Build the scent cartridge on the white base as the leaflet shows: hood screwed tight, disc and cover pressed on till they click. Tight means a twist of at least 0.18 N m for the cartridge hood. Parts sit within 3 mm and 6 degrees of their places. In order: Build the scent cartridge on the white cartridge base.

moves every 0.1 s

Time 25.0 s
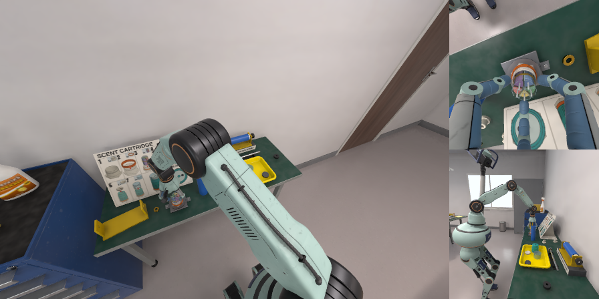C542 R432671351500600500411499546053t500466646i530517647m470517647e484552311

R500474500i499500500
R500462500t500504500i494497499m505497499
R501451500t500503500i498498500m502499500
R505445502t500505499i494496498m506497498
R511446504t500500501i501500500m500500501
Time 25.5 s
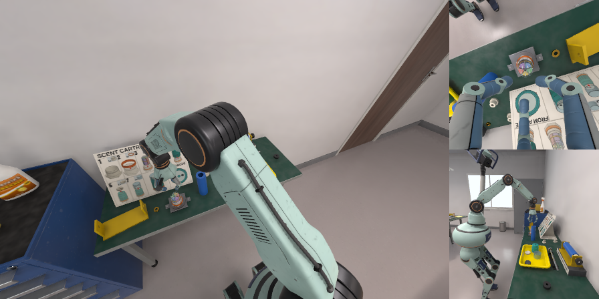C542 R434647352499600501411499545044t500470646i526515646m474515646e491541306

R525458509499501499500t500499501
R539471515m498501501
R548488518500501500500
R552500519500502500500
R554508520
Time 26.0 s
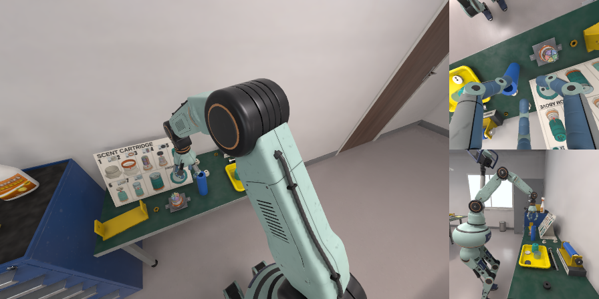C542 R454637360499600500412499547047t500468647i527516646m473516647e505530304

R554513520500501499500t500500499
R553516520500501499500
R551516519500502499500
R552516519
R552516519
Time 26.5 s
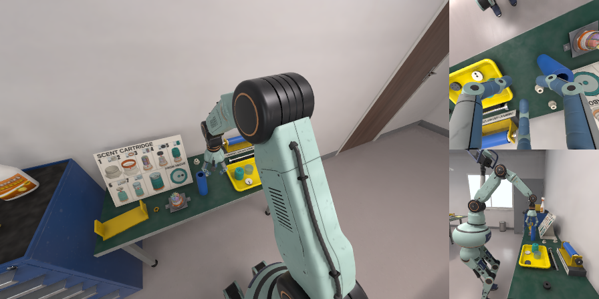C542 R487646372499600500413500550047t500468646i527516646m473516647e516529310

R553516519500501500500
R552516519500502500500
R553516519501502499500
R553516519501502499500
R552516519
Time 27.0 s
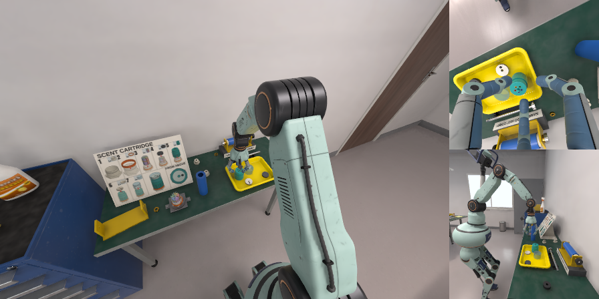C542 R516655383499600500415499552047t500468646i527516646m473516647e526533319

R551516519500501499500
R553516519500501499500
R553517519
R552518519501501500500
R551519519501502499500
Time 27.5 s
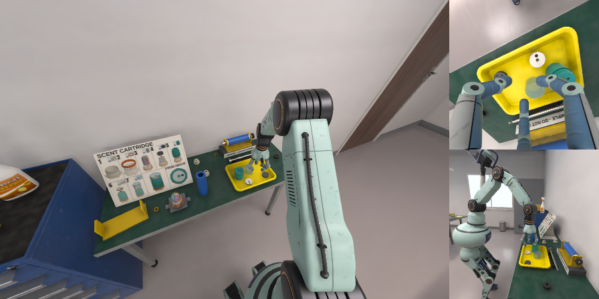C542 R545664394499600500416499554047t500468646i527516646m473516647e539542329

R547523517
R541527515
R527526510
R512521505500501500500
R503512501
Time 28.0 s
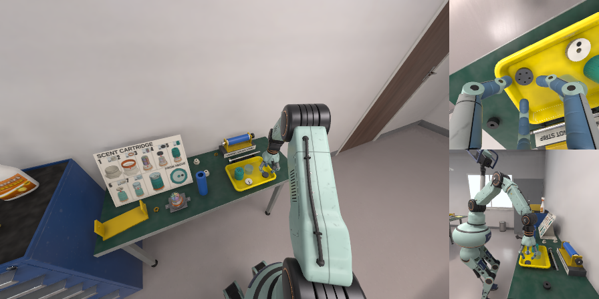C542 R560676400500600499416500555047t500468646i527516646m473516647e549554338

R500504500
hold
R500500500
R500501500
R500508500
R499515501
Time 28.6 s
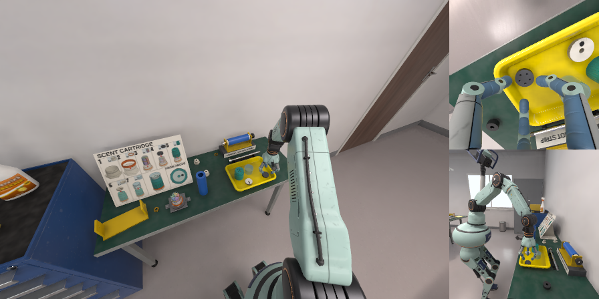C542 R560679400500600500417500555047t500468646i527516646m473516647e549556339

R499519501
R500520500
R500516500501499500500
R500511500t500504500i496498500m504498500
hold
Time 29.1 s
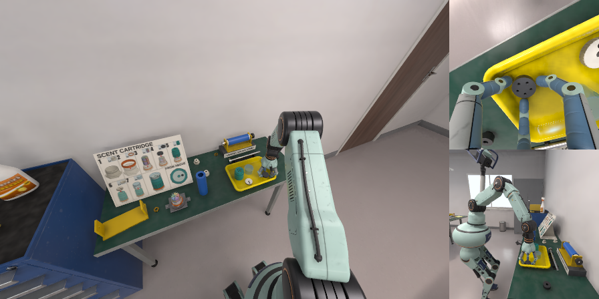C542 R560688400500600500416500554046t500469646i527515646m473516647e549562341

R500502500t500504500m504498500
Rt500504500i496498500m504497500
Rt500502499i497498499m503498499
Rt500506497i491495496m510494496
Rt500511496i485491494m516491493
Rt500512496i484491493m517491493
Rm516491493
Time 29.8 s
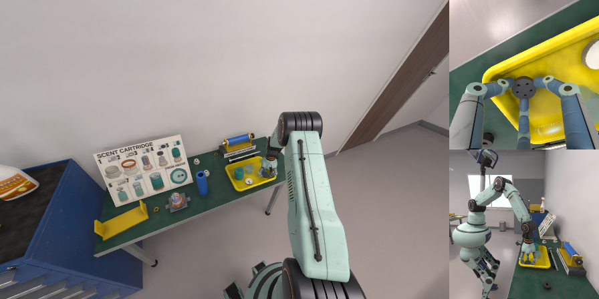C542 R560688400500600501416500554037t500473646i523513646m477513646e549562342

R500498500
R499489499
R496477498
R487465495500498500500
R477458492500495500500
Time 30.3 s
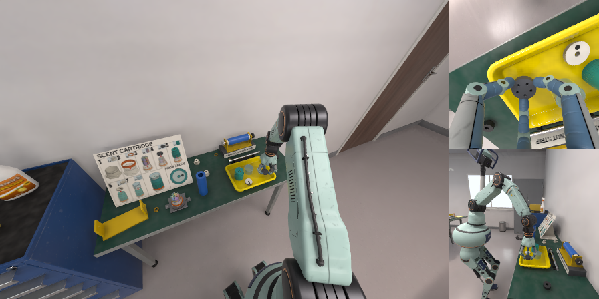C542 R556677398500600501415499552037t500473646i523513646m477513646e547555338

R466459488499492500500
R458465485499490500500
R453472483499488500500
R449476482500487500500
R449481482500486500500
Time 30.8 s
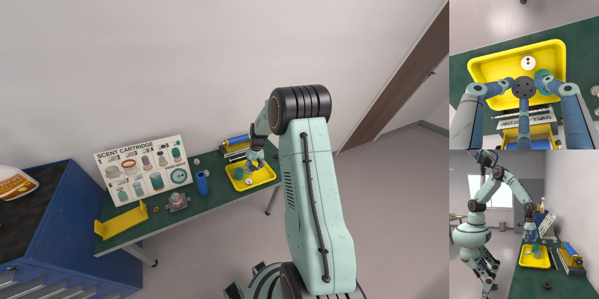C542 R532660389500600501406500533037t500473646i523513646m477513646e535539326

R447483481499485500500
R447484481499485501500
R447484481499485501500
R448485481499484500500
R448485481499484500500
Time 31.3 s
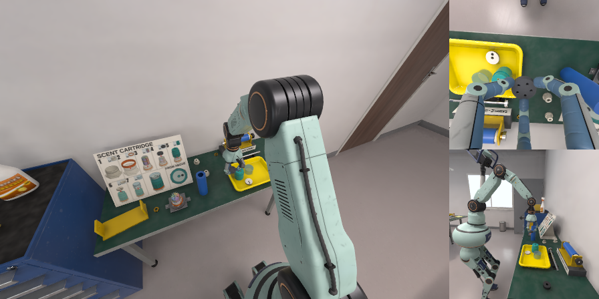C542 R505652379501600500400501507037t500473646i523513646m477513646e523532316

R448484481500484501500
R448484481500484501500
R448484481499484500500
R447484481499484500500
R448485481499485501500
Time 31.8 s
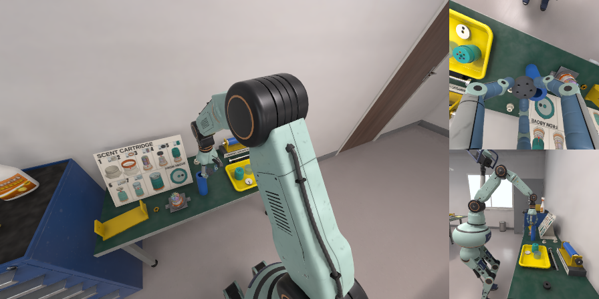C542 R473642367501600500404501473037t500473646i523513646m477513646e513529308

R447485481499485501500
R446484481500485501500
R448486481500487501500
R449495481500488500500
R450506482500488500500
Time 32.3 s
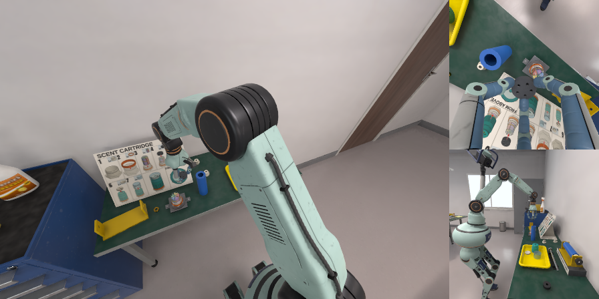C542 R447636357501600500413501451037t500473646i523513646m477513646e501532304

R459525485499489501500
R470541489499491501500
R482550494500495501500
R491549497500498501500
R497541499500499501500
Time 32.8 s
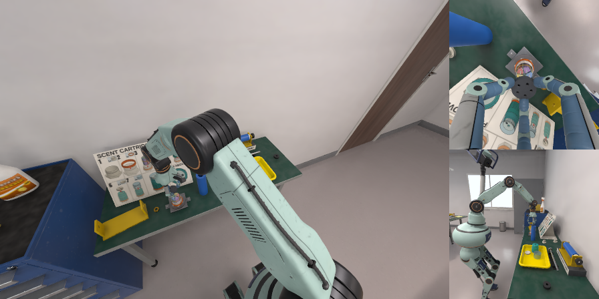C542 R432657351501600499420500440037t500473646i523513646m477513646e488545308

R500528500
R501515500
hold
hold
hold
R500501500
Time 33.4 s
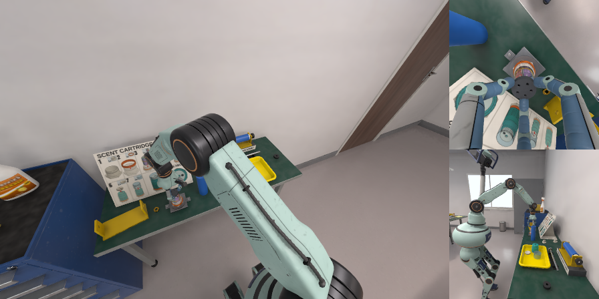C542 R432664351500600500421500439037t500473646i523513646m477513646e486548309

R500502500
R500503499500499500500
R500504499
R500505500
R500506500
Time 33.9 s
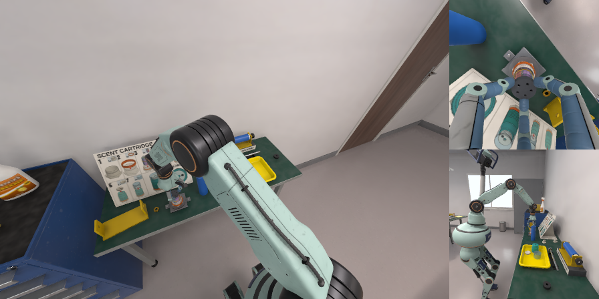C542 R432667351500600500421500439037t500473646i523513646m477513646e486549310

R500505500
R500505500
R500505500
R500504500m515492493
R500503500
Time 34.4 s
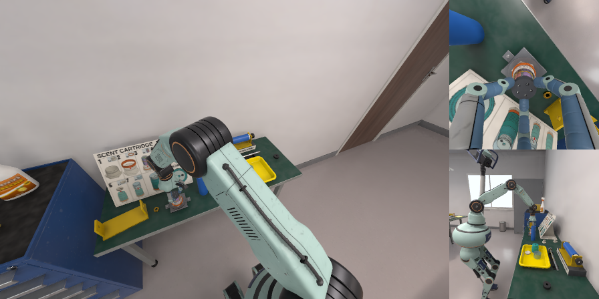C542 R432669351500600500421500439037t500473646i523513646m477513646e485551310

R500504500
R500500500
hold
hold
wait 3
Rt500507498i491495497m509496497
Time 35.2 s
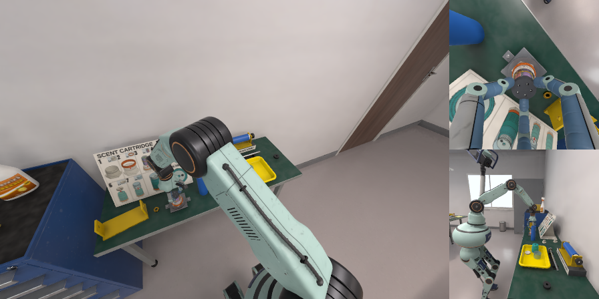C542 R432669351500600500421500439037t500473646i523513646m477513646e485551310

R500500500500499500500t500501500i499499500m501500500
R500500500500500500500t500498500i502501500m498501500
Rt500496500i503502500m497502500
R500499500t500491500i508505500m492505500
R500497500t500490500i509505500m491505500
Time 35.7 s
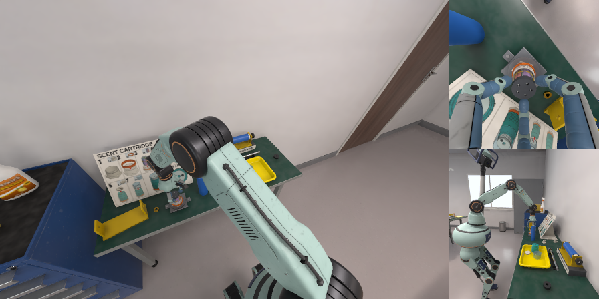C542 R432668351500600500421500439051t500466646i529516646m472516646e485551310

R500493500t500494500i506504500m493504500
R500488500
R501481500
R502475501
R509466505500499500500
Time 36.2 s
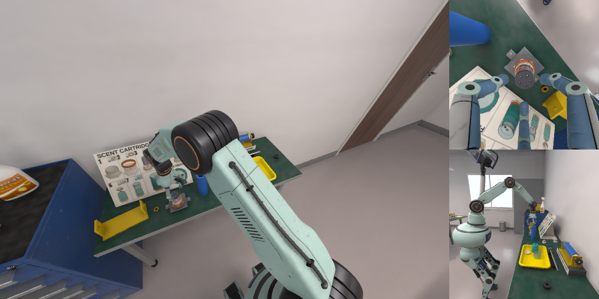C542 R433658352500600500421500438061t500462646i533519646m466519646e488546308

R517459510500497500500
R529463515500494500500
R540472520500491499500
R546483524499489499500
R550491526499488500500
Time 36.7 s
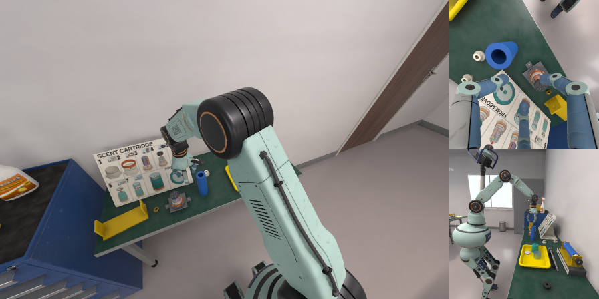C542 R453643362499600500432499427061t500462646i533519646m466519646e501535307

R550499526500488500500
R550502526500488499500
R551503526500487499500
R550504525501486499500
R551504526501486499500
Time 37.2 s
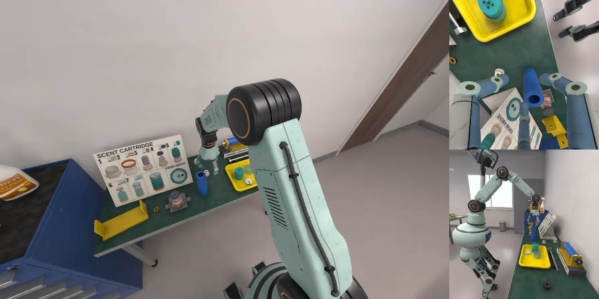C542 R481644377500600500452500412061t500462646i533519646m466519646e513532313

R550503526500487499500
R550504526500488500500
R550506526500488500500
R550511526500489499500
R546517524501490499500
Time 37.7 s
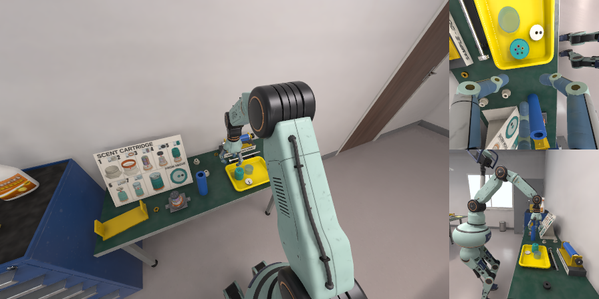C542 R508648392500600499473499404061t500462646i533519646m466519646e524536321

R538528519501492500500
R528536514500494500500
R515534508
R505526503501499499500
R501514500
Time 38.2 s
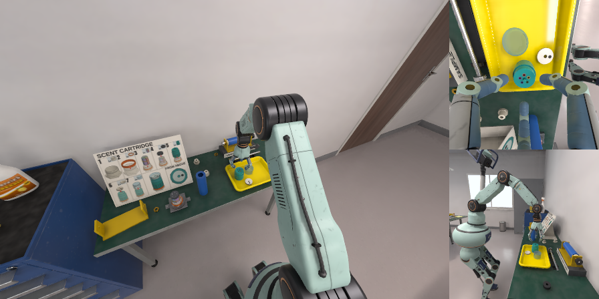C542 R519664397500600499481499402061t500462646i533519646m466519646e528546331

hold
R500500500
hold
R500501500
R498508499
R497516499
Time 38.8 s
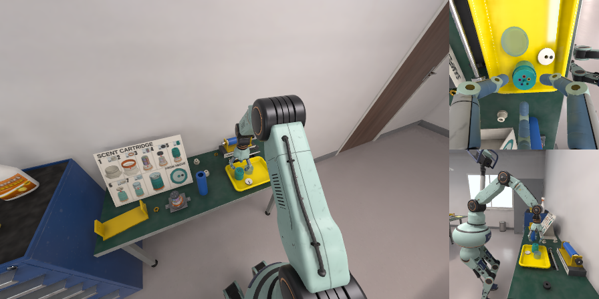C542 R518667397500600500480500402061t500462646i533519646m466519646e528547331

R497521500
R499522500
R500518500
R500512500500499500500t500504500i496498500m504498500
R500506500
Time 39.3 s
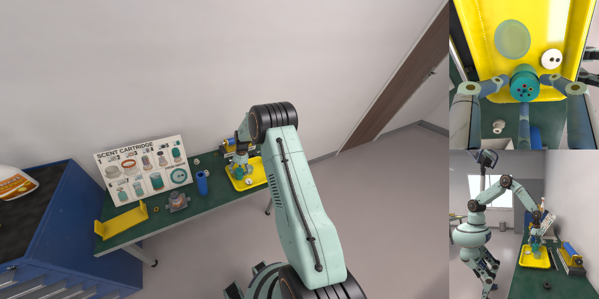C542 R518676397500600500481500402057t500464646i532518646m468519646e527553335

R500502500t500504500i496498500m504498500
R500500500500501500500t500504500i496498500m504498500
Rt500504500i496498500m504498500
Rt500504500i496498500m504498500
Rt500499500i500499500m500499500
Rt500507498i490494497m510494497
Rt500516494i480488491m520488491
R500498500t500522491i473485486m527485486
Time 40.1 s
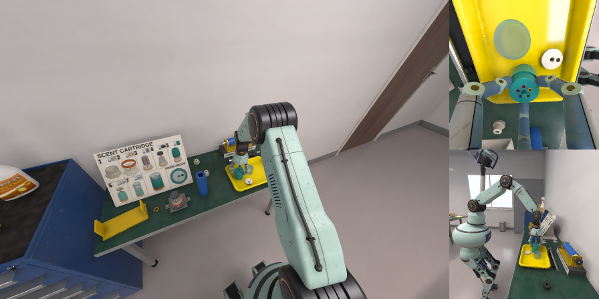C542 R518676397500600500480500402046t500469646i527515646m473515646e527553335

R500488499
R500475499i474486487m526486487
R500461500
R499449500
R495443498500498500500
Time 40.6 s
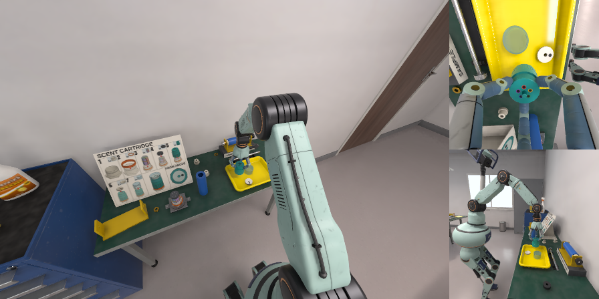C542 R518663397500600500480500402044t500470646i527515646m473515646e528544329

R489444494500496500500
R476450488500495500500
R464461482499495500500
R455472477499495500500
R450481474499494500500
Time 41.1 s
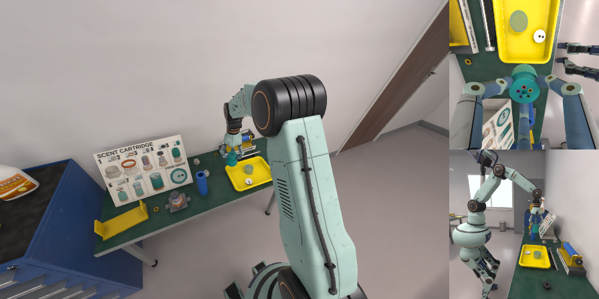C542 R502635389500600500489500401044t500470645i526515646m473515646e524531315

R447489473499493500500
R446494472500493500500
R446497472500493501500
R446497472499493501500
R447497473499494500500
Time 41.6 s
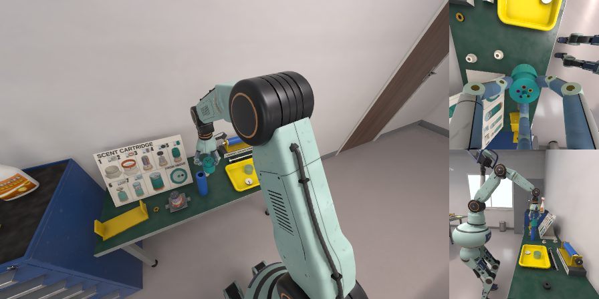C542 R473631373500600500502500400044t500470645i526515646m473515646e513528307

R447497473500494500500
R447498472500494501500
R447500472500494501500
R449509474499494501500
R451520476499495501500
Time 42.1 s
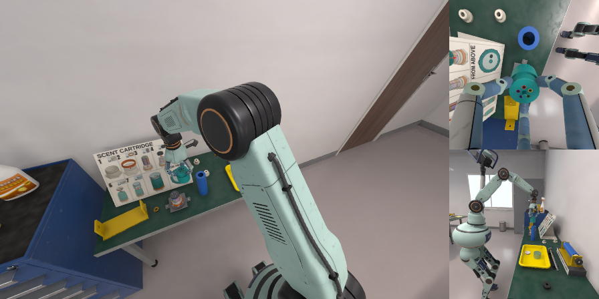C542 R444632358501600500514500401044t500470645i526515646m473515646e501532303

R463534482500496501500
R476543487500497501500
R489538493
R496529498
R499515500
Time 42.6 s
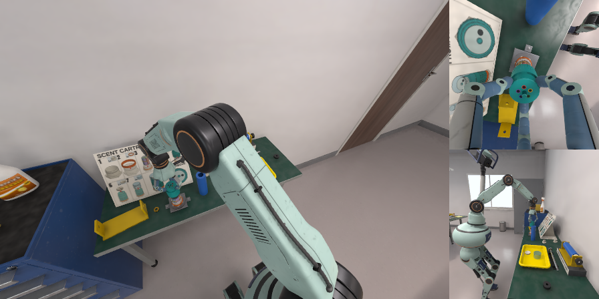C542 R432650351500600500518500402044t500470645i526515646m473515646e490542306

hold
R501500500
hold
hold
R500501501
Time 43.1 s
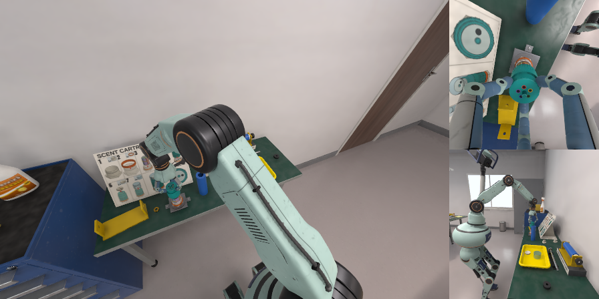C542 R432652351500600500518500402044t500470645i526515646m473515646e490542306

R500503501500501500500
R500509500i473487487
R500515500
R500518500
R500518500
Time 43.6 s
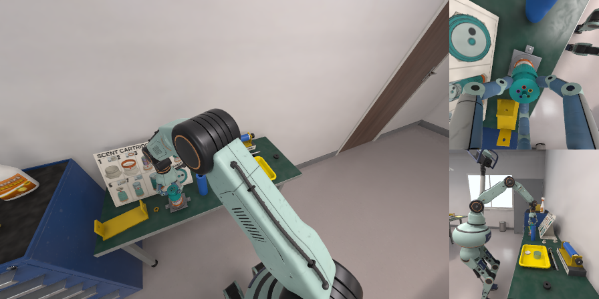C542 R432659351500600500517500401044t500471645i526515646m473515646e488545308

R500517500
R500517500
R500513500
R500508500
R500506500
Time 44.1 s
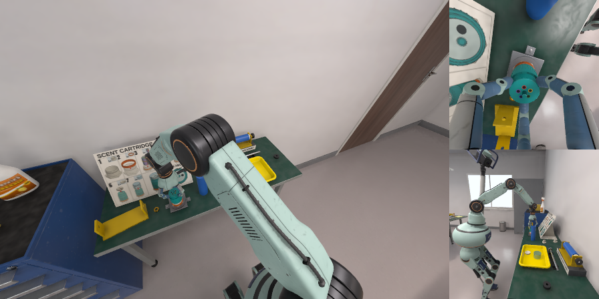C542 R432666351500600500517500401044t500471645i526515646m473515646e486549310

R500506500
R500505500
R500504500
hold
Rm527487487
R500501500
hold
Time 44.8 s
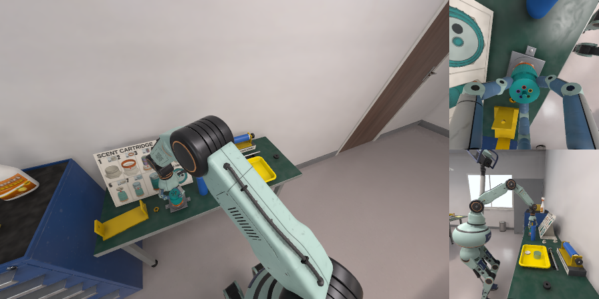C542 R432667352500600500517500401044t500471645i526515646m473515646e486550310

R500501500500504500500
R500501500500523500500
R500501500500544500500
R500501500500554500500
R500501500500555500500
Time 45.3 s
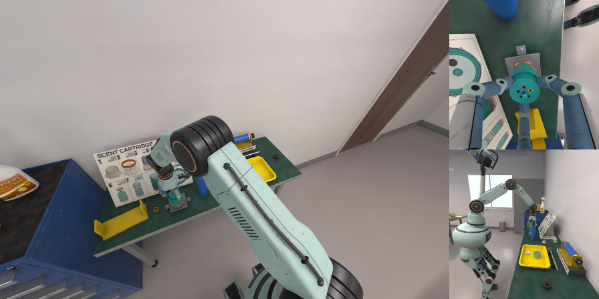C542 R432667352500600500463500407044t500471645i526515646m474516646e486550310

R500501500500554500500
R500501500500555500500
R500501500500555500500
R500501500500555500500
R499501500500556500500
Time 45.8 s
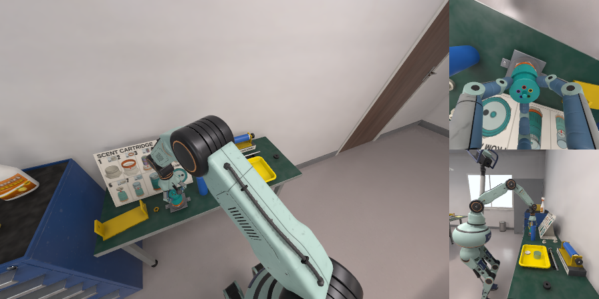C542 R432668352499600500401499485044t500471645i527515646m474516646e486550310

R499501500500556500500
R500502500500554499500
R500502501500554500500
R500501501501555500500
R500501501500554500500
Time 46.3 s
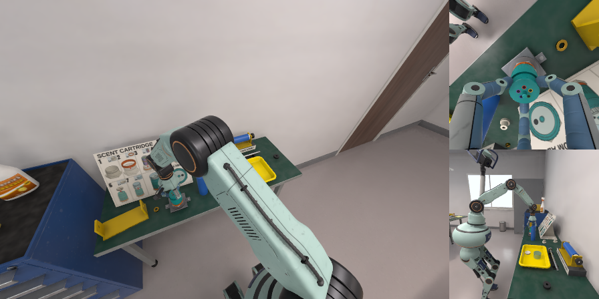C542 R432668352500600500437500578044t500471645i527515646m474516646e485550310

R500502501500555500500
R501502501500554500500
R501502500500554500500
R501502501500555500500
R500502501500554500500
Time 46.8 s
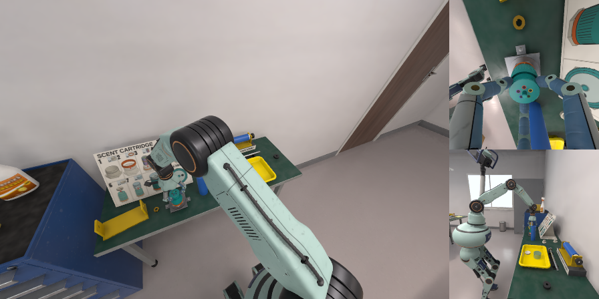C542 R432668352499600500536500593044t500471645i527515646m474516646e485550310

R500502500500555500500
R501502500500554499500
R501501500500553499500
R501502500501553500500
R501502500501550500500t500514495i478491491m520489491
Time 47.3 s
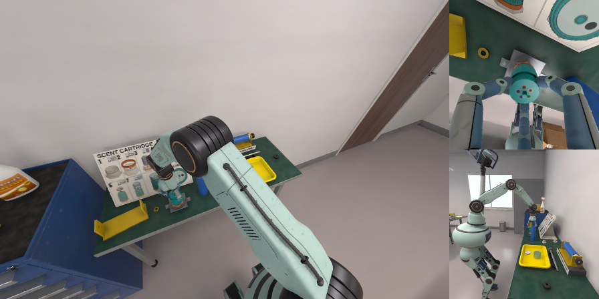C542 R432668351500600500598500518044t500471645i527515646m474516646e485550310

R501502500500550500500t500505499i492497498m507496498
R500502500500546500500t500499500i501500500m499501500
R500501500500528500500t500497500i503501500m498502500
R501500500t500496500i504502500m497502500
R501500500500495499500
